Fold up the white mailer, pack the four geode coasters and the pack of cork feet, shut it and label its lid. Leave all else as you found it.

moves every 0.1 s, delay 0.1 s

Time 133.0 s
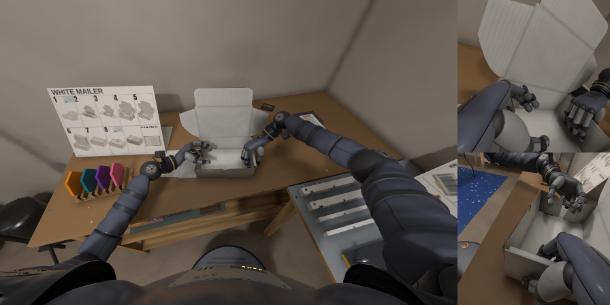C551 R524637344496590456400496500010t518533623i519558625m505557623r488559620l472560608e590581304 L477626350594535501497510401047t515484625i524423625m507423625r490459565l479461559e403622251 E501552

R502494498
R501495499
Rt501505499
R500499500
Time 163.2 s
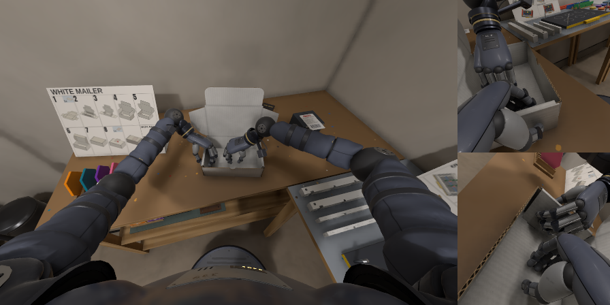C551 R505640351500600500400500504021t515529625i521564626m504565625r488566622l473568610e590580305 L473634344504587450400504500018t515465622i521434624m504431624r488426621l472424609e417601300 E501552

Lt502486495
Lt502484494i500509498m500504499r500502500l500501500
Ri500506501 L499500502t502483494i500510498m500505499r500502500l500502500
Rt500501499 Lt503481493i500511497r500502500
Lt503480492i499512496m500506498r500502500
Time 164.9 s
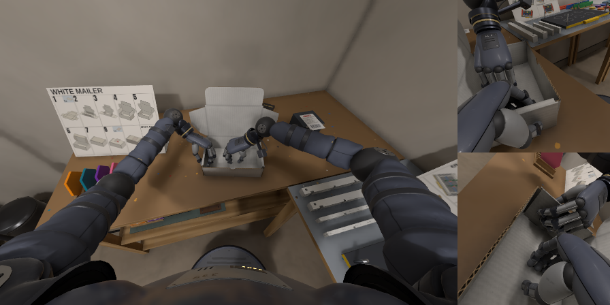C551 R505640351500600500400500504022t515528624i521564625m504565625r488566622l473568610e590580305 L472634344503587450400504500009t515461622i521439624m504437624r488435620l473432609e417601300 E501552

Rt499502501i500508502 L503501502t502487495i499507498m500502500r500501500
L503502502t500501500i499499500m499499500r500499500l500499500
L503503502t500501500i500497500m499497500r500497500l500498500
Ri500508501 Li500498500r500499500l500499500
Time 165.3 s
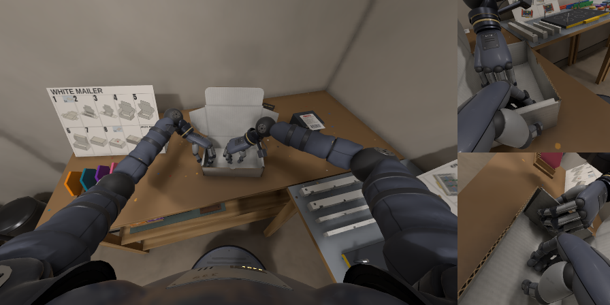C551 R506640351500600500400500504021t515529625i521565626m504565625r488566622l473568610e590580305 L472634344504587450400504501009t515463623i520439624m504438624r488436621l473433609e417601300 E501552

L502504502m500501500r500502500l500501500
Li500502500m500503500
Rt500499500 L500503502
Ri500506501 Lt499496499
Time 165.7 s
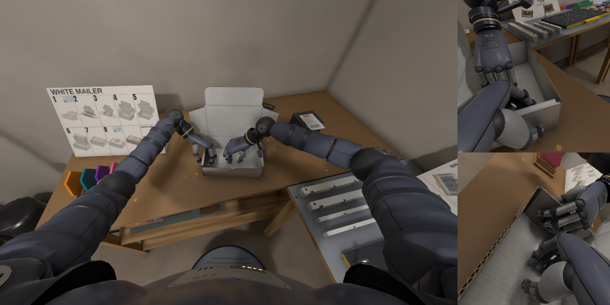C551 R506640351501600500400501504021t515530625i521566625m504565625r488566622l473568610e590580305 L473634344504587450400504500013t516466623i521438624m504438624r488437621l473432609e417601300 E501552

Lt499495499
Ri500506501 Lt499495498
Rt500499500 Lt499504501i500501501m501503501r500503501l500505500
hold
Ri501505502 L501502502i500502501m500503501r500503501l500505500
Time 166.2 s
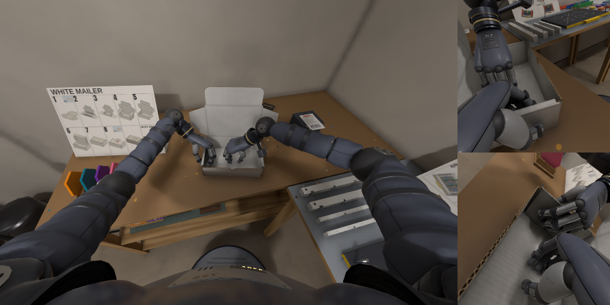C551 R505640351500600500400500504022t515529624i521566625m504565625r488566622l473568610e590580305 L473634344504587450400505500013t515467624i521440625m504440625r488439621l473435609e417601300 E501552

L500501502i500504500m500504500r500505500l500505500
L499500502t500501500i500505500m500505500r500505500l500505500
L498500501i500505500m500501500r500503500l500505500
Rt499500500i500506501 L498500501t501495499i500502499m500502499r500502499l500505500
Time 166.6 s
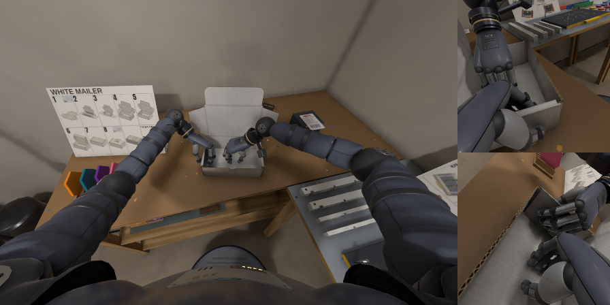C551 R505640351500600500400500504022t515528624i521565626m504565625r488566622l473568610e590580305 L473634344504587450400505500012t515469624i521443626m504442626r488442622l473441609e417601300 E501552

L497500502t502482495i500508496m500505497r500504498
L496500502t503472489i499514494m500508496r500505498l500502499
Lt504470487i499516493m501509496r501505498l501504499
L498500502i499516493m501509496r501505498
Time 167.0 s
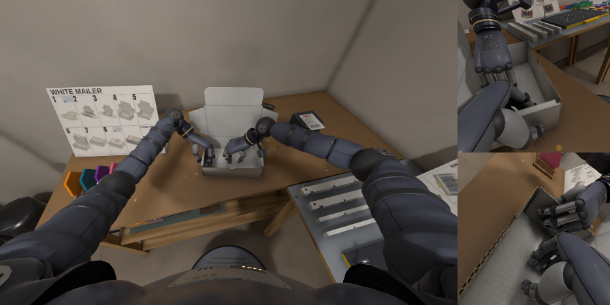C551 R505640351499600500400499504022t515528624i521565625m504565625r488566622l473568610e590580304 L472634344503587450400504501005t515464623i521445625m504444625r487444621l472444610e417601300 E501552

Li500517493
Ll501504499
Lt503473488m500509496
hold
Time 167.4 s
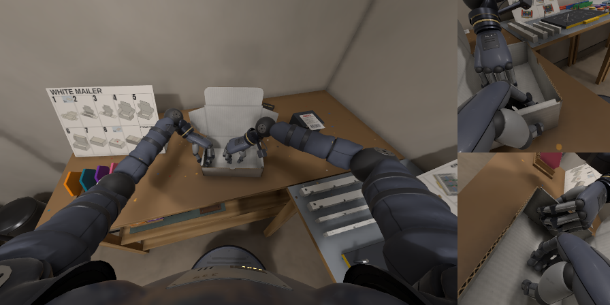C551 R505640351499600500400499504022t515528624i521566625m504565625r488566622l473568610e590580304 L472634344504587450400505501004t516464623i525446625m504445625r488445621l473445610e417601299 E501552

hold
Rt499499501 L498506501
L498511501t503472487i494516492r500504499l502504499
Ri500505501 L498515501
L499518501
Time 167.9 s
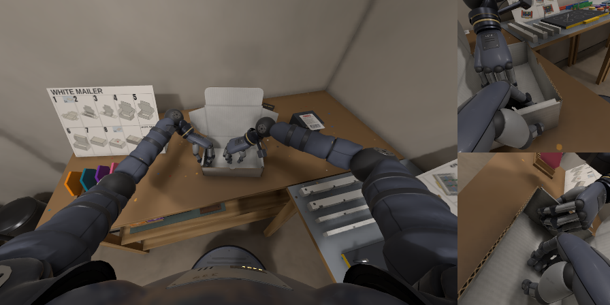C551 R505640351500600501400500504022t515529624i521566625m504565625r488566622l473568610e590580305 L473634344504587451400505501004t516464623i520446625m504445625r487445621l473445610e417601300 E501552

L499518501i502515494l499502499
L498517501
hold
hold
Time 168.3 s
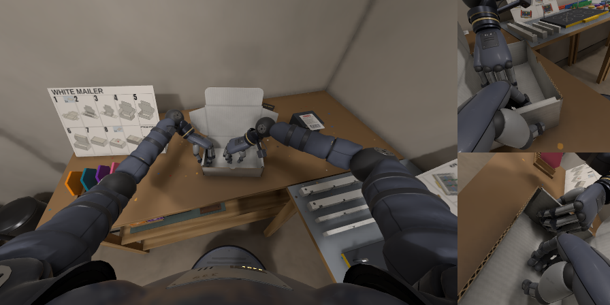C551 R505640352500600501400500504022t515529624i521566625m504565625r488566622l473568610e590580305 L473635345504587452400506502003t518464623i519446625m504446625r487445622l473445609e418601301 E501552

Ri501504501 L498516500t500478491i500511495m500506497
L498517500t500492498i500504499m500502499r500501500l500501500
L498518500t500501500i500499500m500499500r500499500l500499500
L498518500t500502500i500498500m500498500r500498500l500498500
L498517500t499502499i500496500m500496500r500496500l500495500
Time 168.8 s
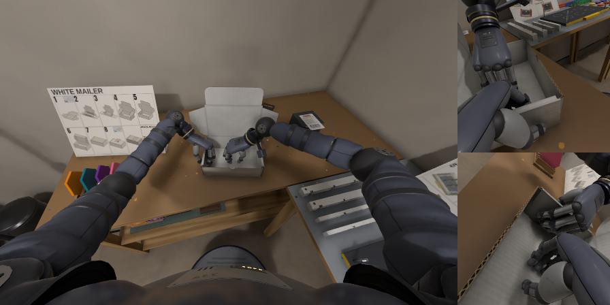C551 R505640352500600501400500504022t515529624i521566625m504565625r488566622l473568610e590580305 L473636345504589454400505502007t519467624i519445625m504445625r487445622l473445609e417601300 E501552

Lm500497500l500497500
Rt500498500 L497511499
Ri501503501 L496507499
Rt500497500 L496503499
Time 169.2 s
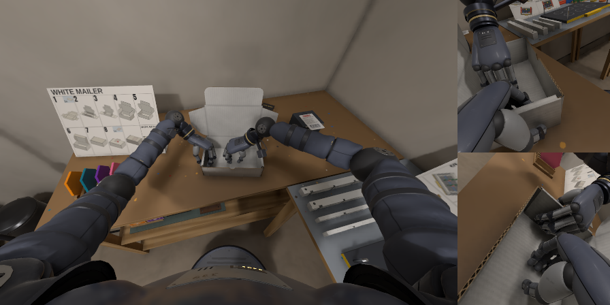C551 R505640351500600501400500504022t515529624i521566625m504565625r488566622l473568610e590580305 L473637345504589455400505502012t518469623i519442625m504442625r487441622l473442609e417602299 E501552

Rt500498501 L497502500
Rt499498501 L497507500i500499500m500498500r500497500l501497500
L498513500t498499501i501498500l500494500
L497516500
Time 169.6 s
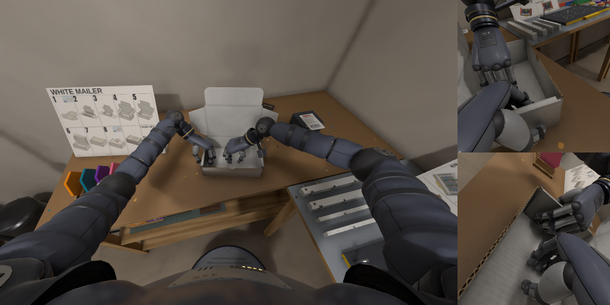C551 R505640351500600501400500504022t515528624i521566625m504565625r488566622l473568610e590580305 L473636345503588453400505502013t518468623i519441625m504440625r487439622l473439609e417601300 E501552

Ri500503501 L497519500t498499501m500499501
L496519500
L496516499t499498500
L496510499
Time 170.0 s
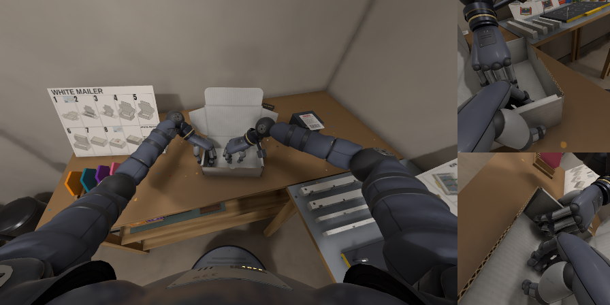C551 R505640352500600501400500504022t515528624i521566626m504565625r488566622l473568610e590580305 L473637346503590456400505502015t516469625i520440625m504439625r487438622l472436609e417602300 E501552

L496503499
L497497499e499496503
L497493500t500498499
L498495501
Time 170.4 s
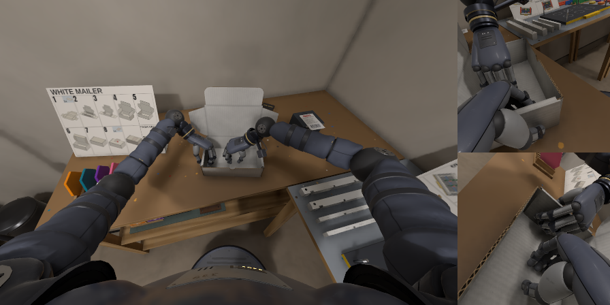C551 R505640351500600500400500504022t515528624i521565625m504565625r488566622l473568610e590580305 L473635344503588453400504502014t515468624i520440625m504439626r487438622l472436609e416601299 E501552

L499498501t500500499
Rt499499501 Lt500501501
hold
Li501499501
hold
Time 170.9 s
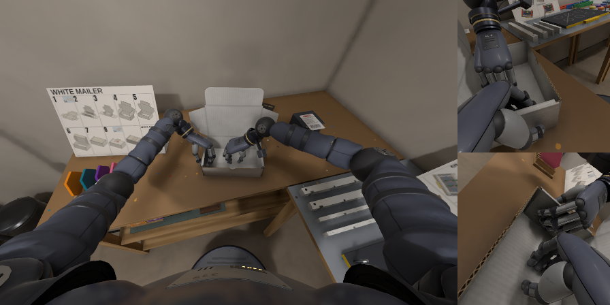C551 R505640351500600500400500504022t515528625i521565626m504565625r488566622l473568610e590580305 L472634344504587450400504500014t515467625i521439626m504439626r487438622l472436609e416600300 E501552

L500502502
hold
Rt499499500 L500502502
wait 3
Lt500494500i500507500m500506500r500505500l500505500
hold
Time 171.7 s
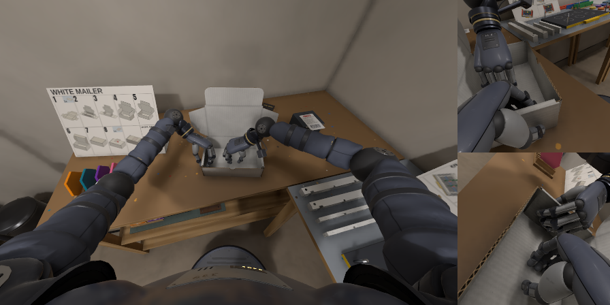C551 R505640351500600500400500504022t515528624i521565626m504565625r488566622l473568610e590580305 L472634344504587450400504500011t516466625i521440626m504440626r487439622l472437609e416600300 E501552

Lt499494499i500508499m500506499r500506500l500505500
Ri500505500 Lt500496499i500504499m500502499r500508500l500508500
Lt500492497i499505498r501502499
Lt501487495i499506497m501502498r501503499
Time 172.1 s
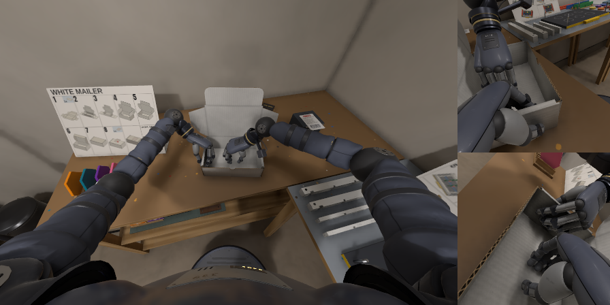C551 R505640351500600500400500504022t515529624i521566625m504565625r488566622l473568610e590580305 L472634344504587450400505501007t515465625i521444626m503443626r487444623l472444610e416600300 E501552

Ri500503501 L498502502t501485495m501503499r501503499l501502499
Li500506498r500502499l501503499
Lt501487496r500503499
Ll501502499
Ri500502502 Ll502503499
hold
Ll501502499
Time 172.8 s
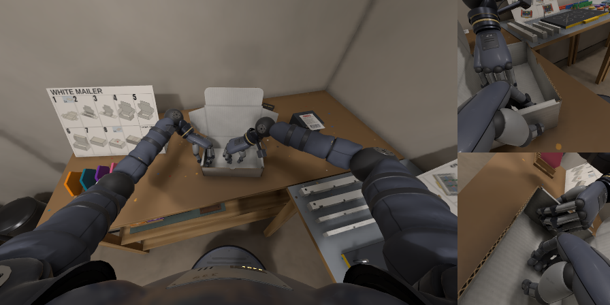C551 R505640351500600500400500504022t515528624i521566625m504565625r488566622l473568610e590580305 L472634344503587450400505501005t515464625i521444626m504444626r487444623l472444610e416600300 E501552

R505509499i500504501 Lt501493498i500503499m500501499r500502499l500501500
R509500499 Lt499500500i500501500m500501500r500501500l499500500
R510486500 L499501502t500502500i500499500m500499500r500498500l500499500
R506468500 L499499501t500503500i500497500m500497500r500497500l500498500
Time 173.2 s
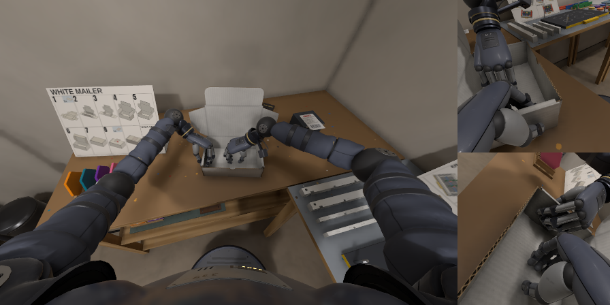C552 R507639350500600499400500504024t514527625i521569627m504565625r488566622l473568610e592579303 L472634343504587450400505501007t516466625i522444626m504443626r487444623l472444610e416600299 E501552

R501456500t501501500i500498499 L500488499504500500500t500503500i500496500m500495500r500496500
R500454499500499500500i500497499e505475506 L500472498511500500500t500507500i500491500m500492500r500492499l500490500
R502456499 L500461499516500500500t500509500i500489500m500490500r501492499l500487499
R506459499500500501500 L500458499517500499500t500506500r501491499
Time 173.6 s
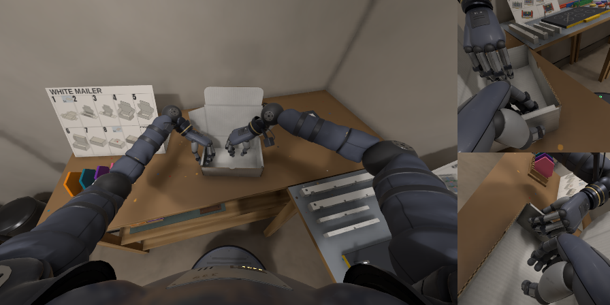C552 R508624350500600500400500503023t515528625i521567626m504565625r488566622l473568610e595572304 L472629344503590457400504501016t515470625i522439626m504438626r487439622l472440610e414600298 E501552

R514465498500501503500 L499459500517499498500l500494499
R524471497500502504500 L496461501517498497500r500497500
R535478495500503506500 L489464503517496494500i499500499l500499500
R545484494500504508500 L480469506517492488500
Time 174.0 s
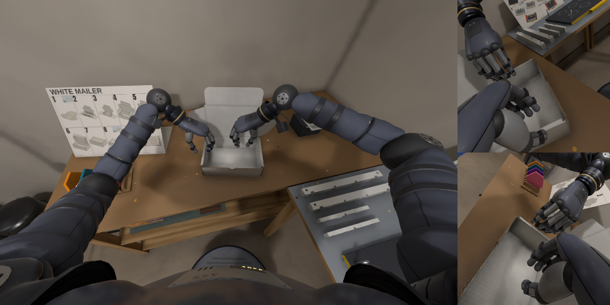C552 R516607349495600501400495505022t515528625i521566626m504565625r488566622l473568610e605566299 L471609345508599485400508501030t515476625i522430626m504431626r488430621l472428609e404597295 E501552

R552489493500504510500 L479479506513492488500
R556492492500504510500e539499457 L488491503506496494500t500500499
R545495494500503508500
R523498498
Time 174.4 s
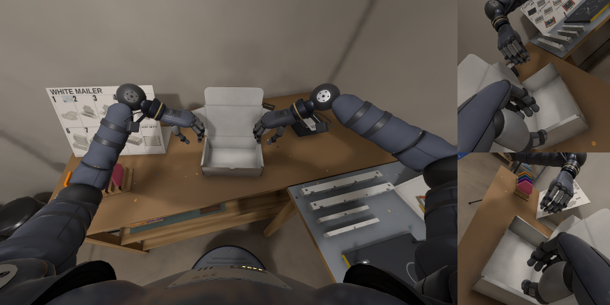C552 R538602346482598502402482511022t515528625i521566626m504565625r488566622l473568610e620566283 L465601348521598501402521494030t515476624i521431625m504431626r488430621l472428609e399598290 E501552

hold
hold
hold
R500500499
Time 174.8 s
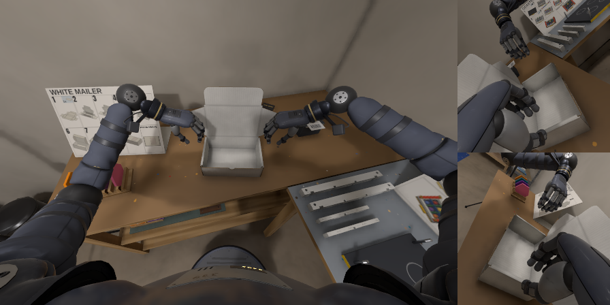C552 R540602345480598502403480512022t515528625i521566626m504565625r488566622l473568610e621566282 L465602348520598501402521494030t515476624i521431625m504431626r488430621l472428609e399598290 E501552

hold
L502499499
L501499498
hold
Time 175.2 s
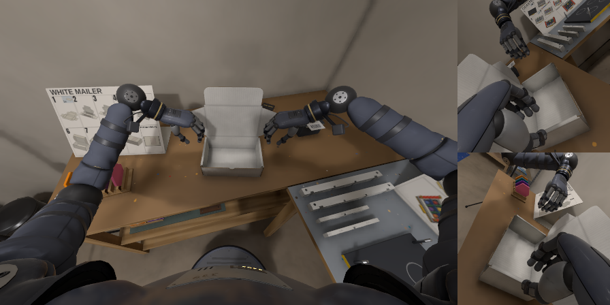C552 R540602345480598502403480512022t515528625i521566626m504565625r488566622l473568610e620566282 L465602348520598501402520494030t515476624i521431625m504431626r488430621l472428609e398598290 E501552

hold
hold
hold
Lt499504501i501495502m500498500r500501500
Lt499515502i501484502m500489501r500511495l501506499
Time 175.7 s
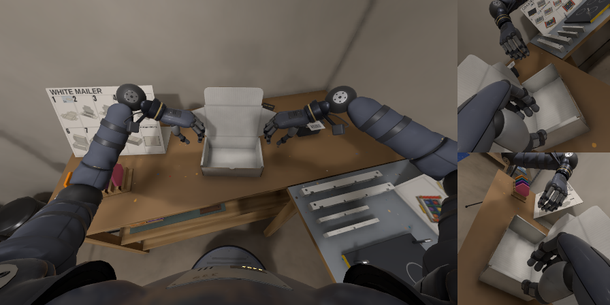C552 R540602345480598502403480512022t515528625i521566626m504565625r488566622l473568610e620566282 L466602347520598501402520494032t515477624i521429626m504430626r488430621l472428609e398598290 E501552

Lt500527501i502472501m501476502r501526476l505522490
Lt500530498i502472498m502469500r502528455l507531472
Lt501522497i502484497m502475498r501516458l505524458
Li501492498r501503473l501510464
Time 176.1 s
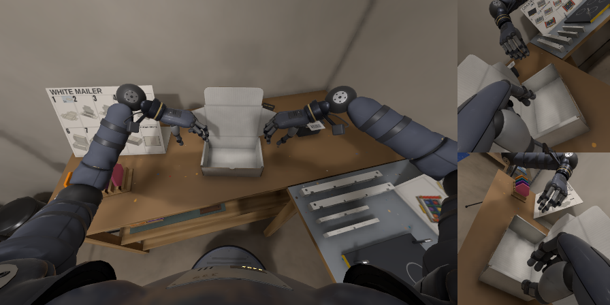C552 R540602345480598502403480512022t515528625i521566626m504565625r488566622l473568610e620566282 L466602347520598501402520494090t515506625i523399626m506402627r488460585l478457588e398598290 E501552

Lt500504499r501499489l500501481
Lr500499496
Lr500500498
Lr500500499l500499499
Rt500496501i500506501m500503501r500499499
Rt499484502i501518503m500513503r500488493l501496499
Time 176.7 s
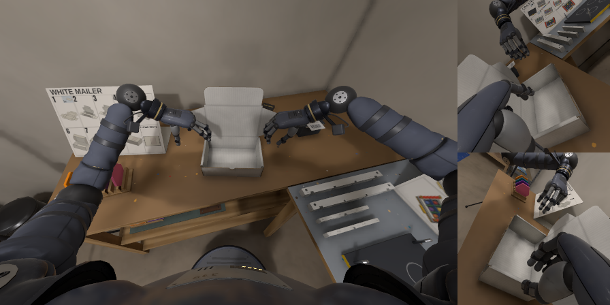C552 R540602345480598502403480512022t515528625i521566626m504565625r488566622l473568610e620566282 L466602347520598501402520494096t515513623i524394624m506394625r490460567l478461560e398598290 E501552

Rt500470501i502528501m501526503r501477476l505479487
Rt500466498i503531497m502528501r502476455l507470468
Rt500476496i502522496m502526498r501487458l505478459
Rt500488497i501511497m501517497r500500476l501493469
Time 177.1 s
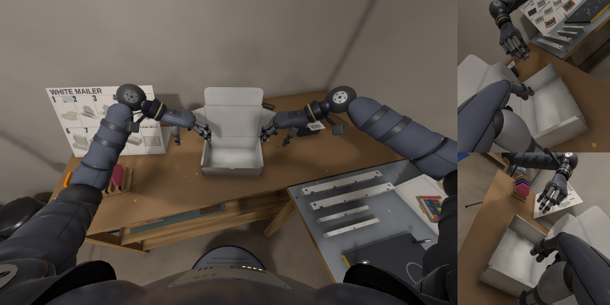C552 R540602345480598502403480512086t515495625i523600626m506594628r489539584l479540586e620566282 L466602347520598501402520494096t515513623i524394624m506394625r490460566l478461560e398598290 E501552

Rr500503491l500502485
Rr501501496l500501495
R503501499500501500500r501500498 L496500499t500496501i500507501m500504500
R517504496500508500500r500500498l500500498 L473500492500499500500t500488501i500515501m500512500
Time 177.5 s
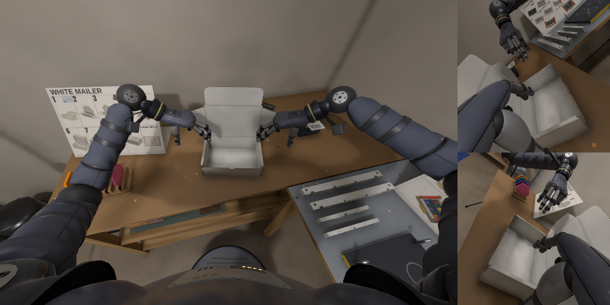C552 R540602345480598502403480512096t515488623i524605624m506606625r490541568l479539563e620566282 L466602347520598501402520495096t515513623i524394624m506394625r490460566l478461560e398598290 E501552

R532506492500514500500r500500499 L448500485500497501500t500489501i500514500m500512500
R540507489500517500500l500500498 L437500481500496501500t500487500i500511500m500512500
R538507489501517500500 L436500481500497501500t500488500i500512500m500512500
R524505494500510500500 L436501482500497501500t500487500i500513500m500512500
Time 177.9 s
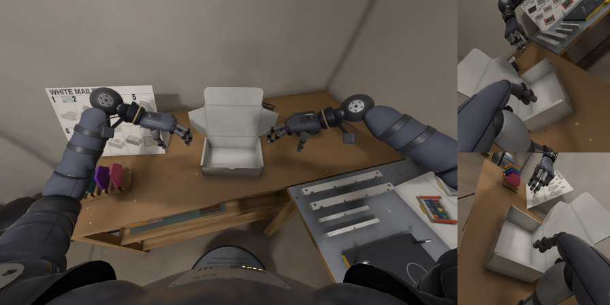C552 R552604343480598505406480528096t515488623i524606624m506607625r490541567l478539561e628564270 L447602342520598502402520491075t515499624i524411625m506407625r490460566l478461560e387597279 E501552

R508502499500503500500 L436502483499497501500t500487500i500512500m500512500
L435502484499497502500t500489500i500512500m500512500
L435501483499497502500t500490500i500510500m500512500
L435501482499497501500t500491500i500505500m500511500
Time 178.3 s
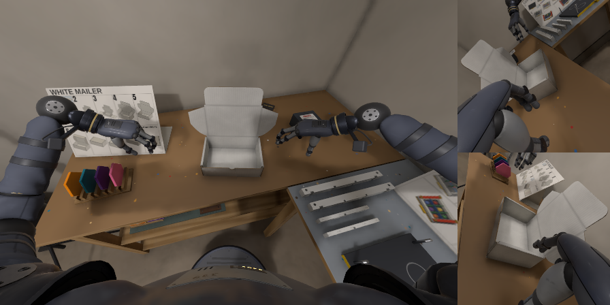C552 R558605341481598508409479537096t515488623i524606624m506607625r490541566l478539560e631562263 L416602334518598503403518486040t515482624i524429625m506425625r490460566l478461560e372589260 E501552

L436501482499497501500t500492500i500503500m500505500
L436501482499496502500t500497500m500503500
L436501482499496502500i500502500m500502500e486477478
L435502482499497502500t501492498i499505499m500506498r500499498l501500498e487474483
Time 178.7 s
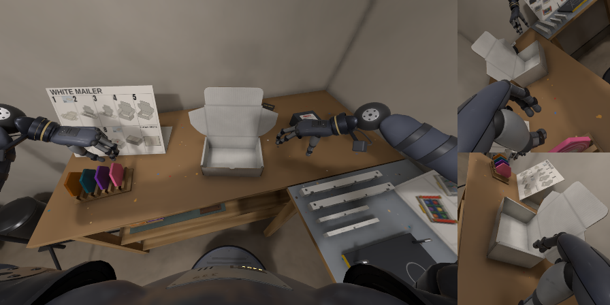C552 R558605341481598508409479536096t515488623i524606624m506607625r490541566l478539560e630562264 L392602328516599503403517481026t515474624i524433625m506432625r490460566l478461560e367584252 E501552

L435501482500497502500t500498500i501500500m500501500r500500499l501500500e487469487
L436501483500497502500i500499500m500499500e490471493
L440501484499497502500r500500501e492469498
L462501489499498501500i500499500e494477501
